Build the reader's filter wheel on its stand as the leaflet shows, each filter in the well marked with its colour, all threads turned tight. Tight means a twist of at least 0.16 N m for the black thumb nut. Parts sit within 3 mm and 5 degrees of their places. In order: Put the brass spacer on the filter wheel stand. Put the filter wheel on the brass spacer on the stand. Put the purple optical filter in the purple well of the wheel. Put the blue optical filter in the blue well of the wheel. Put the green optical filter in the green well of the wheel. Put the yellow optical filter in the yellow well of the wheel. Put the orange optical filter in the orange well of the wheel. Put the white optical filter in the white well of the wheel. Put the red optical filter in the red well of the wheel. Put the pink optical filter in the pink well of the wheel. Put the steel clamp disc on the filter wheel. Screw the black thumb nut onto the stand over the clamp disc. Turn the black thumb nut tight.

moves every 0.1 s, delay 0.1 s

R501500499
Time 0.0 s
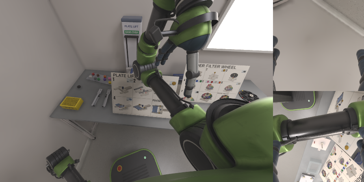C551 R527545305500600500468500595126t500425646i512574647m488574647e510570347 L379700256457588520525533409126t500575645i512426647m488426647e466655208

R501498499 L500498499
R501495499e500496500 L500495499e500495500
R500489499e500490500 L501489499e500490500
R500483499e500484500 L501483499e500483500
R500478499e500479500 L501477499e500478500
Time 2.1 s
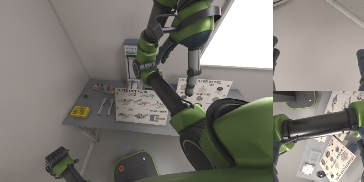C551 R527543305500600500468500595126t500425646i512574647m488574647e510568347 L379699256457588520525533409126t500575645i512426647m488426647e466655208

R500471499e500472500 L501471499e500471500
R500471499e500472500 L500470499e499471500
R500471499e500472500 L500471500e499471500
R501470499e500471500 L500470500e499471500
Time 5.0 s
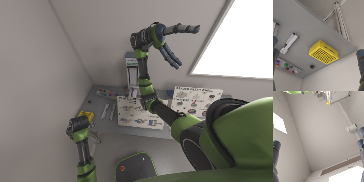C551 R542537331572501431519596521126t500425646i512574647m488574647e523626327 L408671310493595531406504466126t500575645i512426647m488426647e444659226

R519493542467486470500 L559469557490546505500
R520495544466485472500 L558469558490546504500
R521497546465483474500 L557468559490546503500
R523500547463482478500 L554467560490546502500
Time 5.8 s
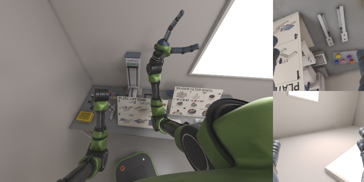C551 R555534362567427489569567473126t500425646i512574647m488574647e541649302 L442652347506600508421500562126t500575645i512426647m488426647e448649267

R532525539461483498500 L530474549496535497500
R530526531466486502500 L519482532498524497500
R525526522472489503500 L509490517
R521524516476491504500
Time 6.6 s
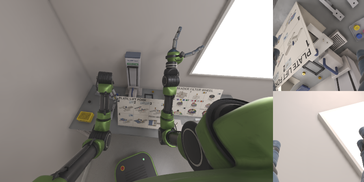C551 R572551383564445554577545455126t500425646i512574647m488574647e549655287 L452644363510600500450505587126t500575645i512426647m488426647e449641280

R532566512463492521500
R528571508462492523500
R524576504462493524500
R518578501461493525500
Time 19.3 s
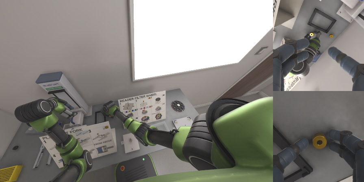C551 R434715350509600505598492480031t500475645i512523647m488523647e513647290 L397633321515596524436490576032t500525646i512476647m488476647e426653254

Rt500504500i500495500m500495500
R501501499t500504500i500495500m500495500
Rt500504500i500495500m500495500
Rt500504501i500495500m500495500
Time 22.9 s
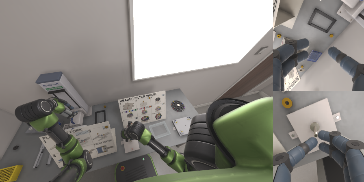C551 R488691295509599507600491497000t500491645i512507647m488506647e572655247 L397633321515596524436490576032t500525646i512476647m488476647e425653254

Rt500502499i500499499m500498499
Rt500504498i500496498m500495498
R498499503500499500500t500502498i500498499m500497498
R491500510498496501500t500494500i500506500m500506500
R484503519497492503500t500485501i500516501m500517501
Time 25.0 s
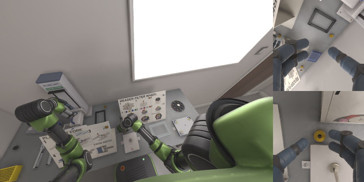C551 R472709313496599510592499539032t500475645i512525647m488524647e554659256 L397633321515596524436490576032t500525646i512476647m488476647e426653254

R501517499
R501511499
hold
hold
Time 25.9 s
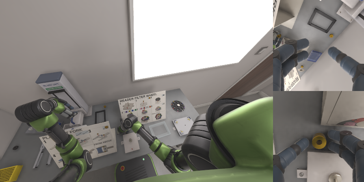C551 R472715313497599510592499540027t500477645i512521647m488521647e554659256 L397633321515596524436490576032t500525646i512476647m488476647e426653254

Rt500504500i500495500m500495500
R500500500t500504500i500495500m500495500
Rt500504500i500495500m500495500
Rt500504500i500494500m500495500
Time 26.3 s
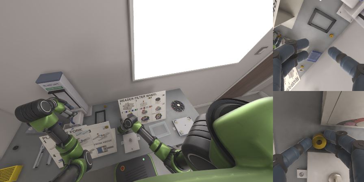C551 R472715313497599510592499540017t500482645i512516647m488516647e554659256 L397633321515596524436490576032t500525646i512476647m488476647e426653254

Rt500501500i500499500m500499500
Rt500503498i500497498m500497498
Rt500507497i500495497m500495497
Rt500508497i500493498m500494498
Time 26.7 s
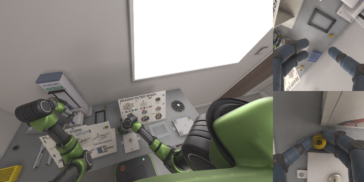C551 R472715313497599510592499540015t500482645i512515646m488515646e554659256 L397633321515596524436490576032t500525646i512476647m488476647e426653254

Ri500494498
Ri500495498m500494498
hold
hold
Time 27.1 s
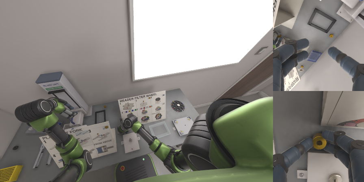C551 R472715313497599510592499540014t500483645i512514646m488515646e554659256 L397633321515596524436490576032t500525646i512476647m488476647e426653254

hold
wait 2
R501488499
R501475499
R501461499
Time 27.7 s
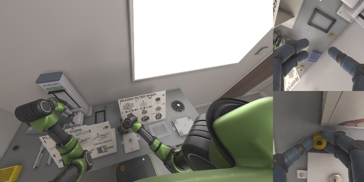C551 R472713313497599510592499540014t500483645i512514646m488515646e554659256 L397633321515596524436490576032t500525646i512476647m488476647e426653254

R502455497500499500500
R511454490500493500500
R521457480499486500500
R530464467498478500500
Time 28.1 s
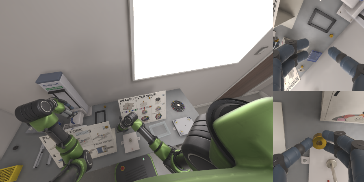C551 R473700312496599510590499543014t500483645i512514646m488515646e555658255 L397633321515596524436491576032t500525646i512476647m488476647e426653254

R533472457498474500500
R533484456500475500500
R529494461501478500500
R521500474501485500500
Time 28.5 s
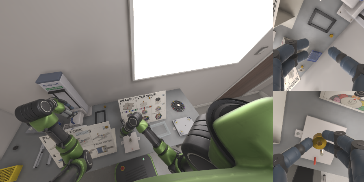C551 R483691300493599508576500565014t500483645i512514646m488515646e562657248 L397633321515596524436490576032t500525646i512476647m488476647e426653254

hold
hold
hold
R501500499500500499500
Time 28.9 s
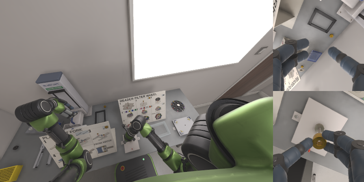C551 R487692295492599508570500572014t500483645i512514646m488515646e565656246 L397633321515596524436490576032t500525646i512476647m488476647e426653254

hold
hold
hold
hold
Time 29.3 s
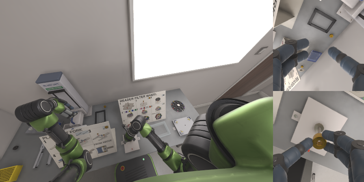C551 R487692295493599508570499572014t500483645i512514646m488515646e565656246 L397632321515596524436490576032t500525646i512476647m488476647e426653254

R500502500496500498500
R499505501493500495500
R499506502493500495500
R500507501
R500508500
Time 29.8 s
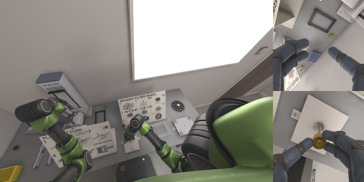C551 R487693295497600502570500572014t500483645i512514646m488515646e561657249 L397633321515596524436490576032t500525646i512476647m488476647e426653254

R501509499
R501507499
hold
hold
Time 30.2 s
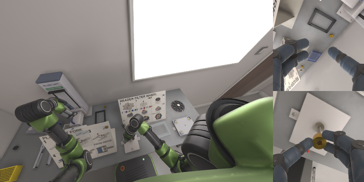C551 R487696295498600501570501572014t500483645i512514646m488515646e561657249 L397632321515596524436490576032t500525646i512476647m488476647e426653254

hold
hold
R501508499
R501516499
R501523499
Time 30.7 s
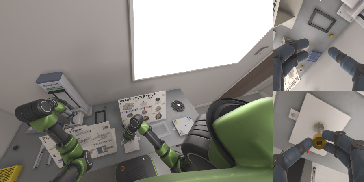C551 R487697295498600501570501572014t500483645i512514646m488515646e562657248 L397633321515596524436490576032t500525646i512476647m488476647e426653254

R500526499
R500526500
R500526500
R501522500
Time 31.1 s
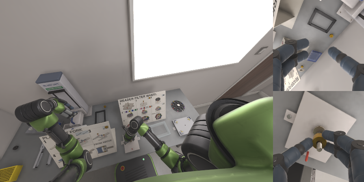C551 R487705295498600501570501572014t500483645i512514646m488515646e562657248 L397633321515596524436490576032t500525646i512476647m488476647e426653254

R501517499
R501510499
hold
hold
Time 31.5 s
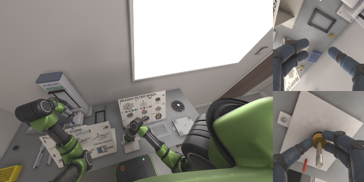C551 R487711295498600501570501572014t500483645i512514646m488514646e562657248 L397633321515596524436490576032t500525646i512476647m488476647e426653254

hold
hold
R500500499t500503499i500498500m500497499
Rt500499500i500499500m500499500
Rt500498500i500501500m500502500
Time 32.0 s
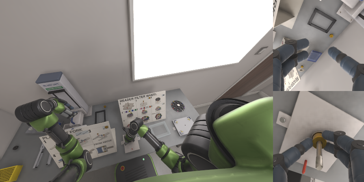C551 R487711295498600501570501572015t500483645i512515646m488515646e562657247 L397633321515596524436490576032t500525646i512476647m488476647e426653254

Rt500497500i500503500m500503500
Rt500497500i500504500m500504500
Rt500496500i500506500m500506500
Ri500505500
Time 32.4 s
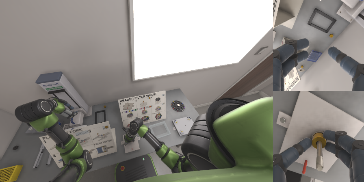C551 R487711295498600501570501572021t500479645i512518646m488518646e562657248 L397633321515596524436490576032t500525646i512476647m488476647e426653254

Ri500504500
Rm500502500
hold
Rt500499501i500501500
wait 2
R501485500t500499500i500501500m500501500
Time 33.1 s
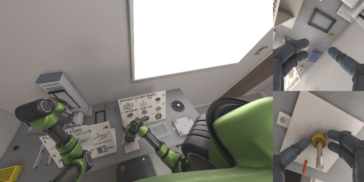C551 R487711295498600501570501572030t500476646i512523646m488523647e562657248 L397633321515596524436490576032t500525646i512476647m488476647e426653254

R501469500
R501449501499502499500
R503440504498506498500
R515445520497516495500
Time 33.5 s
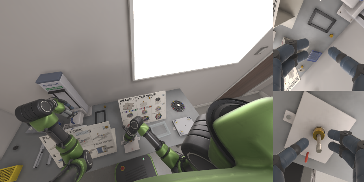C551 R487699296499600501571501570031t500475646i512524647m488524647e561657248 L397633321515596524436490576032t500525646i512476647m488476647e426653254

R530458537497526492500
R546476550499533491500
R558488555502535491500
R567493552506534493500
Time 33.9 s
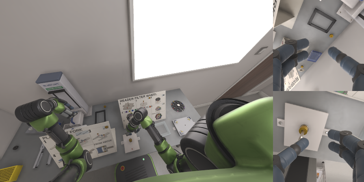C551 R498688309506600498589496546031t500475646i512524647m488524647e556658250 L397633321515596524436491576032t500525646i512476647m488476647e426653254

R573491547509533495500
R576485541511530497500
R578480537513528499500
R579476534514526501500
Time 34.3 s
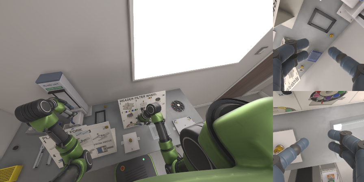C551 R521684324509599504599490513031t500475646i512524647m488524647e552657245 L397632321515596524436490576032t500525646i512476647m488476647e426653254

R579475532515524503500
R579475532515522505500
R579476533514521506500
R579479536513519507500
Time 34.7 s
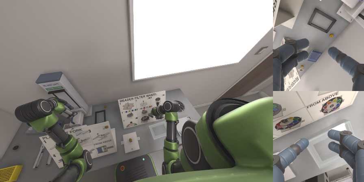C551 R545676335506598517599496487031t500475646i512524647m488524647e545658246 L397633321515596524436490576032t500525646i512476647m488476647e426653254

R579482538512517507500
R579488541511514507500
R578492543509513507500
R577499546507511506500
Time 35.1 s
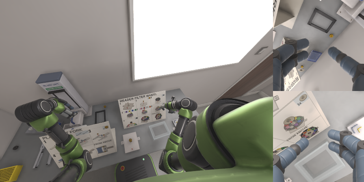C551 R569672348501596528595507470031t500475646i512524647m488524647e548659260 L397633321515596524436490576032t500525646i512476647m488476647e426653254

R575505548504509506500
R572513551501507505500
R569521552498505504500
R564531552494503502500
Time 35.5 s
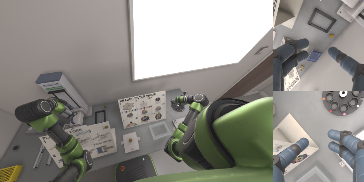C551 R592675363497595530592514462031t500475646i512524647m488524647e560657277 L397632321515596524436490576032t500525646i512476647m488476647e425653254

R559540550490501501500
R550549545486499499500
R541555539483498498500
R528557529481497497500
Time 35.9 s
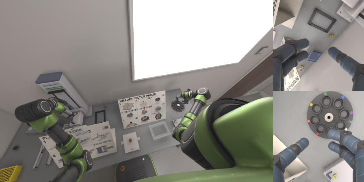C551 R609689378496598517591510461031t500475646i512524647m488524647e574649294 L397632321515596524436490576032t500525646i512476647m488476647e425653253

R516554519482496496500
R507538509487496496500
hold
R500507500
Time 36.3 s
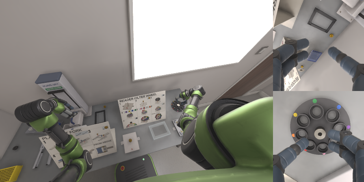C551 R613703382499600500593501463031t500475646i512524647m488524647e580641305 L397632320514596524436490576032t500525646i512476647m488476647e425653253

hold
R499500499500500500500
hold
hold
hold
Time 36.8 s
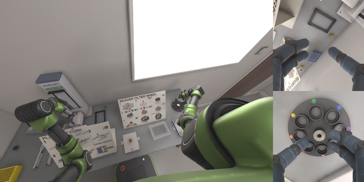C551 R614704383500600500593500463031t500475646i512524647m488524647e580641306 L397632321515596524436490576032t500525646i512476647m488476647e425653253

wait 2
R498498498
hold
R498498498
hold
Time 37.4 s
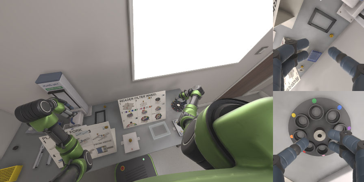C551 R613704383500600500593500463031t500475646i512524647m488524647e580641306 L397632321514596524436490576032t500525646i512476647m488476647e425653253

hold
hold
R499505496500503500500
R499512494500505499500
R499518494
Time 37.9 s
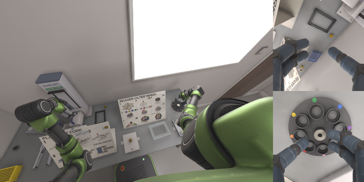C551 R613705382500600500592500461031t500475646i512524647m488524647e580642305 L397632321514596524436490576032t500525646i512476647m488476647e425653253

R499520496
R499518498
R499516499
hold
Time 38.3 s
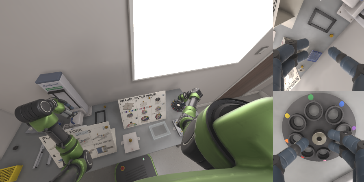C551 R613711381500600500591500459031t500475646i512524647m488524647e579642304 L397632321514596524436490576032t500525646i512476647m488476647e425653253

hold
hold
hold
Rt500504500i500496500m500496500
Rt500505500i500495500m500495500
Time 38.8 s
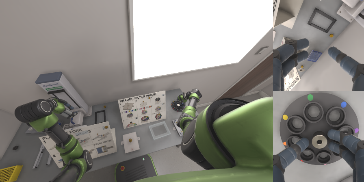C551 R613712381500600500591500459030t500476646i512523647m488523647e579642305 L397632321514596524436490576032t500525646i512476647m488476647e425653253

R500500499t500505500i500495500m500495500
Rt500505500i500495500m500495500
Rt500505500i500495500m500495500
Rt500505500i500495500m500495500
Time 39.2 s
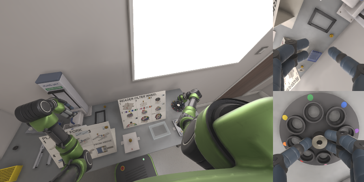C551 R613713381500600500591500459018t500482646i512517647m488517647e579642305 L397632321514596524436490576032t500525646i512476647m488476647e425653253

Rt500501500i500499500m500499500
Rt500505497i500496498m500496498
Rt500510496i500492497m500493497
Rt500514494i500490496m500490496
Rt500513495
hold
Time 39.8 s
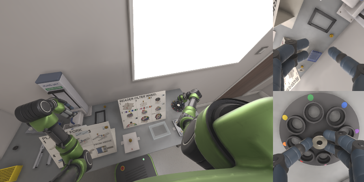C551 R613713381500600500591500459015t500484645i512516646m488516646e579642305 L397632321514596524436490576032t500525646i512476647m488476647e425653253

hold
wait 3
R499484498500502500500
R499469497501505501500
R496452490501513501500
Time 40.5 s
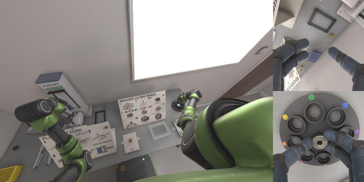C551 R613711381500600499591499459015t500484645i512516646m488516646e579642304 L397632321514596524436490576032t500525646i512476647m488476647e425653253

R492443479501521501500
R485442461501525501500
R479447445501524501500
R473454434501519501500
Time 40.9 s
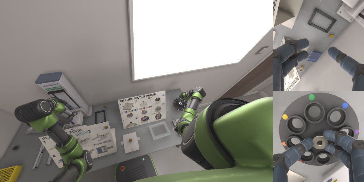C551 R610695374500600501580501441015t500484645i512516646m488516646e572650292 L397632320514596524436490576032t500525646i512476647m488476647e425653253

R467459429501514500500
R460462430500509500500
R451464434500505499500
R441468444500502499500
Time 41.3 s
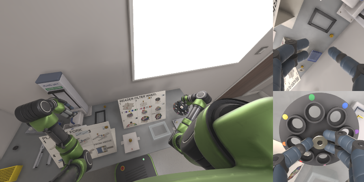C551 R600682353500600503570502429015t500484645i512516646m488516646e560657275 L397632321514596524436490576032t500525646i512476647m488476647e425653254

R431473453500501499500
R422481464500501499500
R417488473499502499500
R415495480498504499500
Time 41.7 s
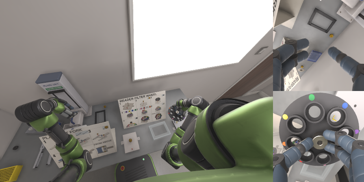C551 R579674339502600503569501427015t500484645i512516646m488516646e547659259 L397632321514596524436490576032t500525646i512476647m488476647e425653254

R417500484498507500500
R426502486498509500500
R438502487498511500500
R459501491
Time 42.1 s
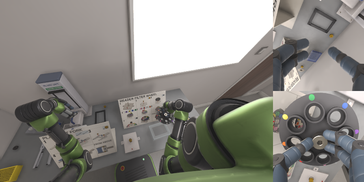C551 R554673334503600500563498423015t500484645i512516646m488516646e545657245 L397633321515596524436490576032t500525646i512476647m488476647e426653254

R478500495500505501500
R492500498500502501500
R498499499
hold
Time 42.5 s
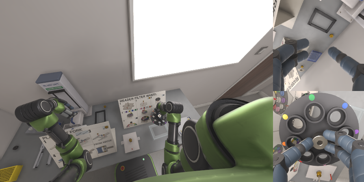C551 R546674332503600499558498419015t500484645i512516646m488516646e546657242 L397633321515596524436490576032t500525646i512476647m488476647e426653254

hold
B499502499
B497510494
B494521487
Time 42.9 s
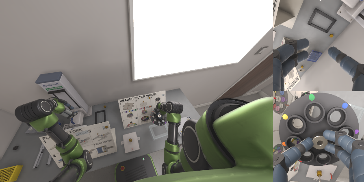C551 R545674332503600499558498419015t500484645i512516646m488516646e545657241 L397632321514596524436490576032t500525646i512476647m488476647e425653253

B491532480
B488542475
B485551469
B484558465
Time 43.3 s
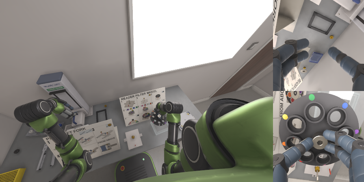C551 R545674332503600499558498419015t500484645i512516646m488516646e545657241 L396632320514596524436490576032t500525646i512476647m488476647e425653253

B483563461
B482567459
B481568458
B482567459
